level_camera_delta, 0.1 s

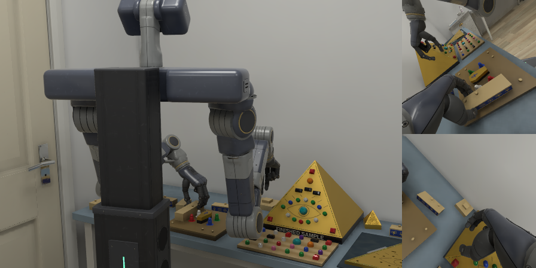R 207 492 1619, 0 100 0, 30 0 95, 40, tips 15 19 125, 23 74 125, 7 74 125, -10 40 66, -21 39 60. L -32 572 1697, 1 100 -1, -86 1 51, 30, tips 15 -25 124, 24 -70 126, 7 -70 125, -10 -43 56, -22 -42 51. Base. Camera 1423, 0 18 98, 100 2 0

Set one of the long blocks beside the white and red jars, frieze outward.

R500500500500500500499t500500500i500500500m500500500l499500499 L501500501500500500485t503476493i498512497m499512496r500500500l501500501
